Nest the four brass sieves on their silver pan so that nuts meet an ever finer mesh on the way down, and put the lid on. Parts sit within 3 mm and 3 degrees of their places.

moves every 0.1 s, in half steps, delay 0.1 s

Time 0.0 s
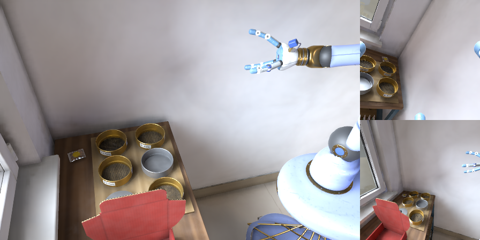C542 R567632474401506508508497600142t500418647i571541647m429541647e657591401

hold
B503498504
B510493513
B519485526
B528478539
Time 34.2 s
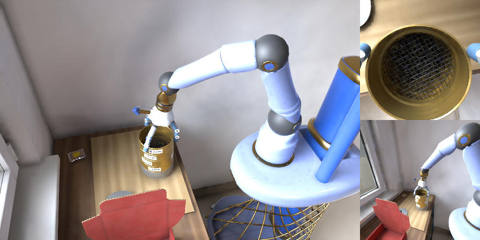C542 R485701445478598501544509589134t500424647i565536647m435537647e566598423

R498442496500500514500i505504500
R497448492500500514500
R495460491501500510500t500500499i501501500
R497478494499500506500
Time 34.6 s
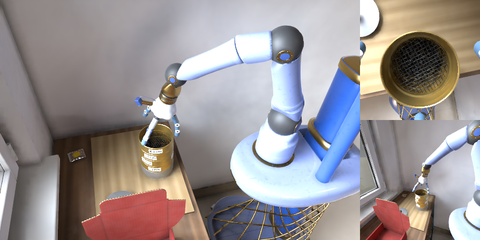C542 R485690444469595501543514589142t500418647i571541647m429541647e576593428

R498492498
hold
hold
R498498486500498500500t500506500i495497500m504498500
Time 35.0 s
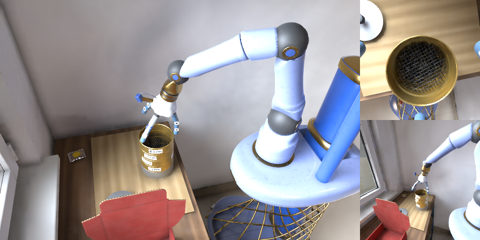C542 R484688444467594500543514589142t500418646i571541647m429541647e576593428

R495498467500496502500t500512501i490494500m509495500
R492500441500492504500t500512500m509495499
R487506418500488504500t500509500i492495499m509495499
R474522409500486504500t500506499i491495499m509495499
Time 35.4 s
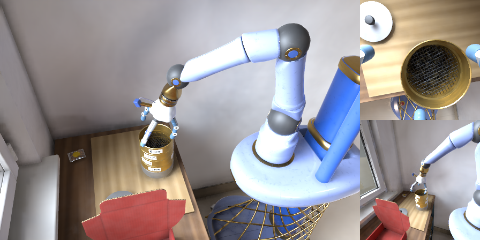C542 R483688432465594498538515591122t500432647i560535647m440535647e577594425

R463538414500486504500t500504500i491495500m510494500
R454554425499484506500t500505500i490494500m511494500
R451564434499484506500t500506500i489494500m511494500
R448570442497486506500t500508500i490494500m511494500
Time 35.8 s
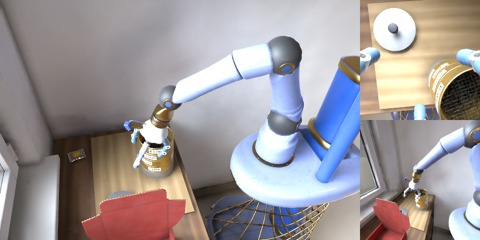C542 R474699416463593495527516595099t500438647i548528647m453528646e567600416

R445572446497486506500t500508500i490494500m511494500
R443574448497486506500t500508500i490494500m510494500
R445572450497486506500t500508500i490494500m510494500
R449568454497488506500t500509500i489494500m510494500
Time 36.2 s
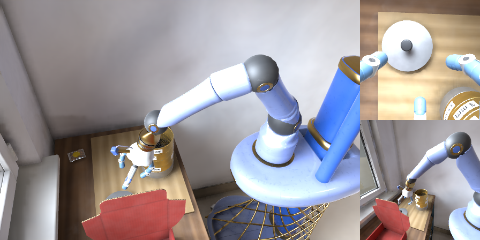C542 R462714404462592491517517597074t500448647i536521647m465521647e553610410

R452562461497488506500t500510500i489494500m510494500
R465546470t500512500i494497500m504497500
R478528484500494504500t500512500i495497500m504497500
R491512493t500512500m503498500
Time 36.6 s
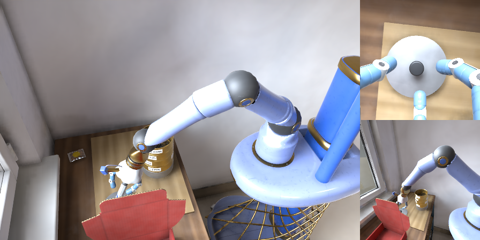C542 R455724397460591488511517598051t500462647i527516647m473515647e544618408

Rt500502499i496498499m504498499
Rt500505498i491495497m509495497
Rt500504500i499500500m501500500
Rt500506499i496498499m504498499
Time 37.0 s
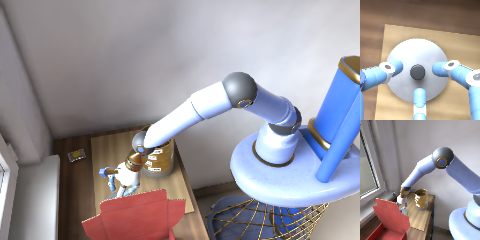C542 R454725397460591488510518598036t500469646i521512645m479512645e544618408

R500502500t500498501i504502502m496502502
R500512498498500500500t500500501m497502501
R500526498i503502501
R500536498
